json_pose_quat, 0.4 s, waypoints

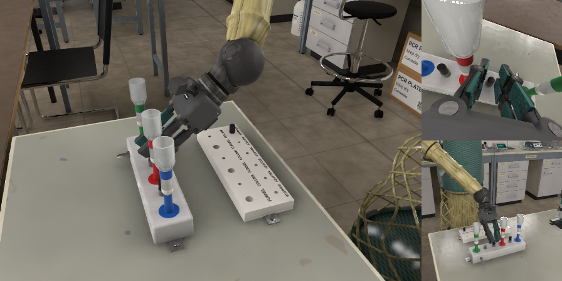R 891 132 90, 74 17 -65, 23 -97 1, 22. Camera 843 707 497, -9 -82 -57, -99 11 1
{"arm": {"position": [0.891, 0.132, 0.090], "rotation": [0.045, -0.901, -0.108, -0.417], "gripper": 0.022}}

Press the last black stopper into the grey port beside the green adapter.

{"arm": {"position": [0.827, 0.102, 0.112], "rotation": [0.046, -0.902, -0.107, -0.417]}}
